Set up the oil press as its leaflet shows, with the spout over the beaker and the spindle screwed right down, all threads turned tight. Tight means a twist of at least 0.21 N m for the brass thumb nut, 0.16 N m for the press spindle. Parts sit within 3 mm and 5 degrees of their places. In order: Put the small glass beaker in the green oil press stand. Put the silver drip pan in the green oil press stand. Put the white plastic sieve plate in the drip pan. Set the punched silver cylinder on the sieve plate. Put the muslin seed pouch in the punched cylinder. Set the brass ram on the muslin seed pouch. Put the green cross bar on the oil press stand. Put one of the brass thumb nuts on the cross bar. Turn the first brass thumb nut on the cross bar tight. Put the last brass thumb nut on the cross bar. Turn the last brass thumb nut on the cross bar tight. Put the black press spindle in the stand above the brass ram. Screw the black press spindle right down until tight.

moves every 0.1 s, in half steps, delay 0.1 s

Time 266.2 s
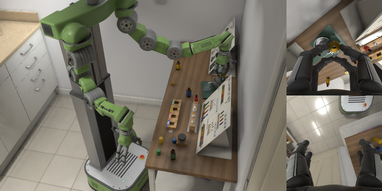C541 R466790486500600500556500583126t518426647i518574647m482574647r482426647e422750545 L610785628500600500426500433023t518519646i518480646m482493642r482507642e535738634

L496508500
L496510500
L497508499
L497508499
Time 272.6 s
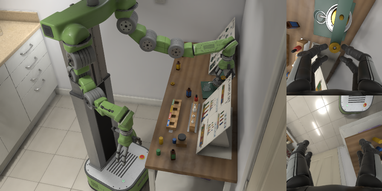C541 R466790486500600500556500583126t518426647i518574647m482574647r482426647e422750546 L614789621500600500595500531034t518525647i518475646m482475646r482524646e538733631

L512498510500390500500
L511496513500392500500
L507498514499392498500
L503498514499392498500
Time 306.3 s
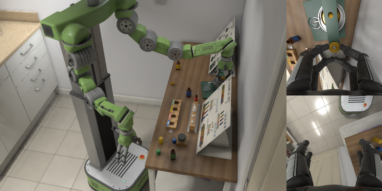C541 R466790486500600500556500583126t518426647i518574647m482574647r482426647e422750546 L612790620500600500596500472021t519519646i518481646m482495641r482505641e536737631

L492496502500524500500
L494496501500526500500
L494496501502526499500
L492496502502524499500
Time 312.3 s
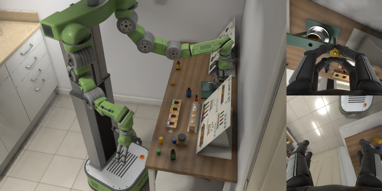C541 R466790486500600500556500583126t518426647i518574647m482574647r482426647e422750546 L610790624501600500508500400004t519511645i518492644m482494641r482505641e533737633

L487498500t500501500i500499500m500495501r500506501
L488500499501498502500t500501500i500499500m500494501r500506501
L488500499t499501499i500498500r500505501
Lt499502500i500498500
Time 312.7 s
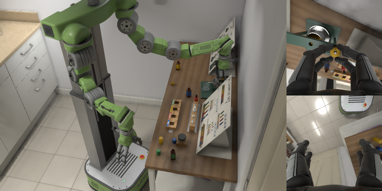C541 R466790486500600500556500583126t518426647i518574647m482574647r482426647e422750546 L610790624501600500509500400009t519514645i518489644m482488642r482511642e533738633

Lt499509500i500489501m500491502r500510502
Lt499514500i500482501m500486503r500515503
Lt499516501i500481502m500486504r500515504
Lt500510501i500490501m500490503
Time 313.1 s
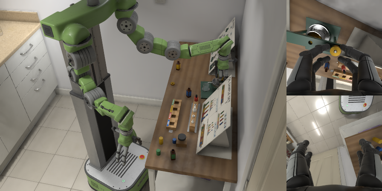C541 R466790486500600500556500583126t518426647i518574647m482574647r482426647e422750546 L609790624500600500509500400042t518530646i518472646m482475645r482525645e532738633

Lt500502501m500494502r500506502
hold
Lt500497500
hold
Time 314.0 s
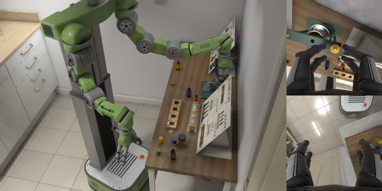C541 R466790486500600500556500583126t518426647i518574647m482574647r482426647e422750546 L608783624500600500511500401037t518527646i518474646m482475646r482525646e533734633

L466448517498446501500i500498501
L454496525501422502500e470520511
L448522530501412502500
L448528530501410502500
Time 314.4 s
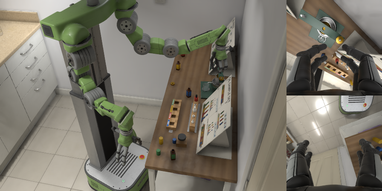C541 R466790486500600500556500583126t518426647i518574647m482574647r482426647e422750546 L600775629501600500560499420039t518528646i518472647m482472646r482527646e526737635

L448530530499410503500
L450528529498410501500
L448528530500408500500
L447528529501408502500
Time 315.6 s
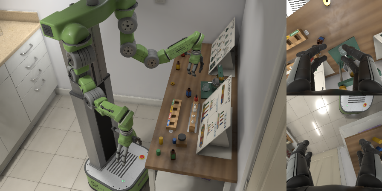C541 R466790486500600500556500583126t518426647i518574647m482574647r482426647e422750545 L568794648501600500548499588039t518528646i518472647m482472646r482527646e496760642

L463520521498434501500
L471516514500452500500
L484506508501474502500
L493502504501492502500
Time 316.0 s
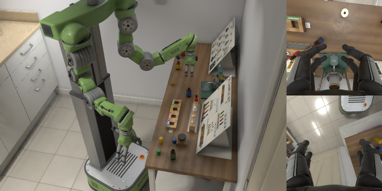C541 R466790486500600500556500583126t518426647i518574647m482574647r482426647e422750545 L562797651500600500512500599039t518528646i518472647m482472646r482527646e491763642

L498500501
hold
hold
hold
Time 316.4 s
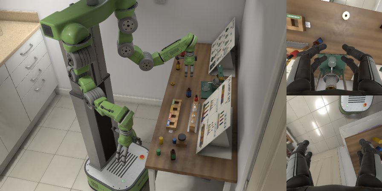C541 R466790486500600500556500583126t518426647i518574647m482574647r482426647e422750545 L562797651500600500512500599039t518528646i518472647m482472646r482527646e491762642

hold
L498500501
hold
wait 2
B499497505
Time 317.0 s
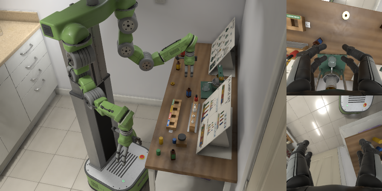C541 R466790486500600500556500583126t518426647i518574647m482574647r482426647e422750545 L562797651500600500512500599039t518528646i518472647m482472646r482527646e491762642

L498498501 B495490519
B490481537
B488476548
B488475549
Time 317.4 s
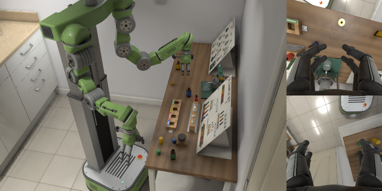C541 R471790487500600500548500588126t518426647i518574647m482574647r482426647e422750542 L552798660500600500503500600039t518528646i518472647m482472646r482527646e481762645

B490480539
B494489522
hold
hold
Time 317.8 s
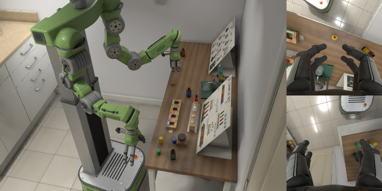C541 R473790486500600500541500591126t518426647i518574647m482574647r482426647e422750538 L540796665501600500495500600039t518528646i518472647m482472646r482527646e473762646

hold
hold
hold
hold
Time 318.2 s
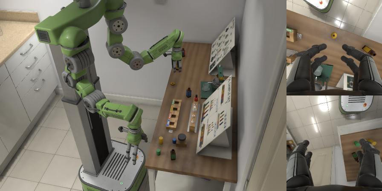C541 R475790488500600500541500591126t518426647i518574647m482574647r482426647e422750539 L542797666500600500496500600039t518528646i518472647m482472646r482527646e473762646

hold
hold
hold
L501524502
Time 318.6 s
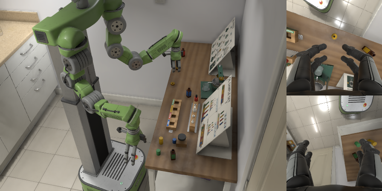C541 R474790487500600500541500591126t518426647i518574647m482574647r482426647e422750539 L542798666500600500496500600039t518528646i518472647m482472646r482527646e473762646

L498548501
L496574500e485526496
Re500498500 L496586502e481524494
L497580499
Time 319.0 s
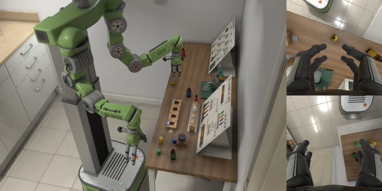C541 R474790487500600500541500591126t518426647i518574647m482574647r482426647e422750539 L542812666499600500496500600039t518528646i518472647m482472646r482527646e470768645

L497560499
L500534500
L498514501
hold
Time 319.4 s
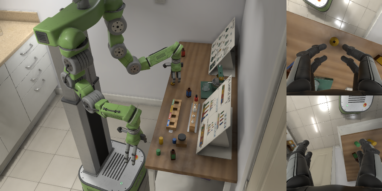C541 R475790487500600500541500591126t518426647i518574647m482574647r482426647e422750539 L542821666500600500496500600039t518528646i518472647m482472646r482527646e469770645

hold
hold
L496516500
L496532500
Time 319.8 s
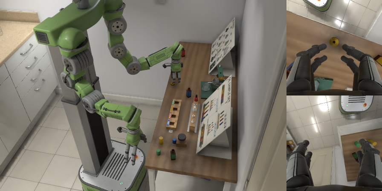C541 R474790487500600500541500591126t518426647i518574647m482574647r482426647e422750539 L542822666500600500496500600039t518528646i518472647m482472646r482527646e469770645

L496538500
L496532500
L496520500
L498508501
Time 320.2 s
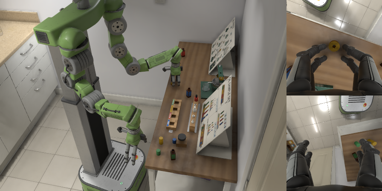C541 R474790487500600500541500591126t518426647i518574647m482574647r482426647e422750539 L541829666500600500496500600039t518528646i518472647m482472646r482527646e468771644

hold
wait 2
Lt500495500i500506500m500505500r500495500
L497500499t500489500i500511500m500511500r500490500
Lt500497499i500505499m500505499r500495499
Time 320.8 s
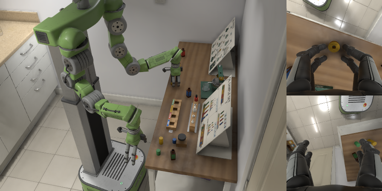C541 R474790487500600500541500591126t518426647i518574647m482574647r482426647e422750539 L541829666500600500496500600030t518523646i518477647m482476646r482524647e467771644

Lt500499500i500501500m500501500r500499500
Lt500501500i500501500m500503500r500497500
L500498500t500496499i500506498m500505499r500495499
Lt500491498i500512497m500511497r500489497
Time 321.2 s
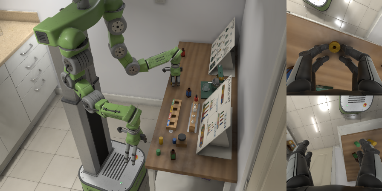C541 R474790487500600500541500591126t518426647i518574647m482574647r482426647e422750539 L541829666500600500496500600028t518522646i518478647m482479646r482521646e467771644

Lt500488496i500517494m500515494r500485494
hold
Lt500488496i500517494m500509497r500491497
Lm500504499r500496499
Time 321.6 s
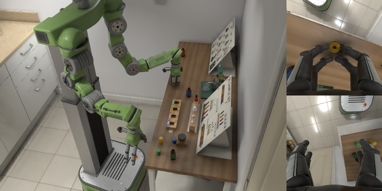C541 R474790487500600500541500591126t518426647i518574647m482574647r482426647e422750539 L541829666500600500496500600023t518520646i518481646m482493641r482507641e467771644

hold
L498494501
L498474501
L501454502500492500500
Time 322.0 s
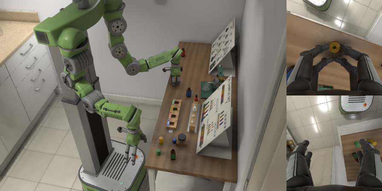C541 R474790487500600500541500591126t518426647i518574647m482574647r482426647e422750539 L541827666500600500495500600023t518520646i518481646m482493642r482507642e468771644

L513440509500468500500
L524438517500440500500
L534442523500424500500
L538450526498416501500
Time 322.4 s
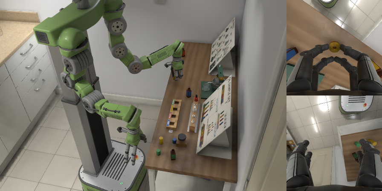C541 R474790487500600500541500591126t518426647i518574647m482574647r482426647e422750539 L546815669500600501458500591023t518520646i518481646m482493642r482507642e474769647

L540454527498414501500
L539456525500414500500
L539454525500414500500
L538452526500412500500
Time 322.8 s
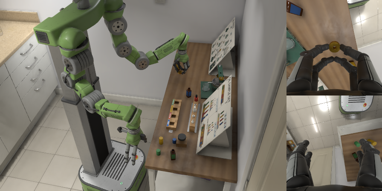C541 R474790487500600500541500591126t518426647i518574647m482574647r482426647e422750539 L556804676500600500408500540023t518520646i518481646m482493642r482507642e485764651

L538454526500412500500
L538454526499414498500
L538452526499414498500
L538452526500414500500
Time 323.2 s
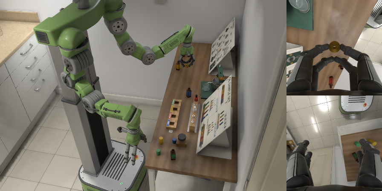C541 R474790487500600500541500591126t518426647i518574647m482574647r482426647e422750539 L565795681500600499403500476023t518520646i518481646m482493642r482507642e495758656

L538452526502414499500
L537454524502414499500
L536454522499416498500
L533456522499422498500
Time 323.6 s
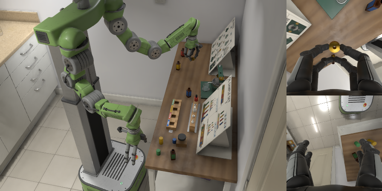C541 R475790487500600500541500591126t518426647i518574647m482574647r482426647e422750539 L573785687500600499436500423023t518520646i518481646m482493642r482507642e505751660

L525464519502436499500
L517472512502454499500
L507484505499476498500
L500492500499492498500
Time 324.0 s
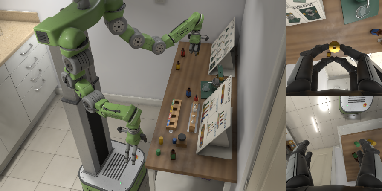C541 R475790487500600500541500591126t518426647i518574647m482574647r482426647e422750539 L577781689500600500460500408023t518520646i518481646m482493642r482507642e510746663

hold
hold
hold
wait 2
L495496498
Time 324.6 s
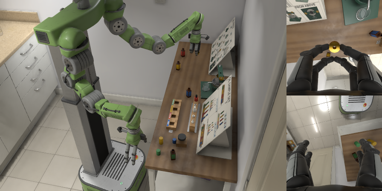C541 R475790487500600500541500591126t518426647i518574647m482574647r482426647e422750539 L577781689500600500461500408023t518520646i518481646m482493642r482507642e510746663

hold
hold
hold
B503503495
L497498499 B511510481
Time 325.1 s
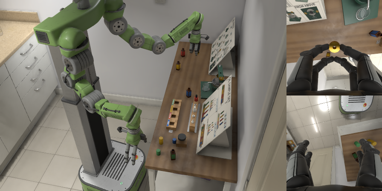C541 R474790487500600500541500591126t518426647i518574647m482574647r482426647e422750539 L577781689500600500461500408023t518520646i518481646m482493642r482507642e510746663

B521519463
B529525451
B530526449
L509506500 B525521457
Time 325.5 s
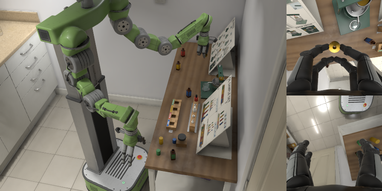C541 R473790484500600500553500585126t518426647i518574647m482574647r482426647e427750542 L601781671500600500449500414023t518520646i518481646m482493642r482507642e531746653

B515513474
hold
hold
hold
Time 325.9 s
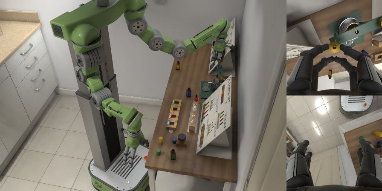C541 R472790483500600500557500582126t518426647i518574647m482574647r482426647e429750543 L610781663500600500445500417023t518520646i518481646m482493642r482507642e538746649

hold
hold
hold
hold
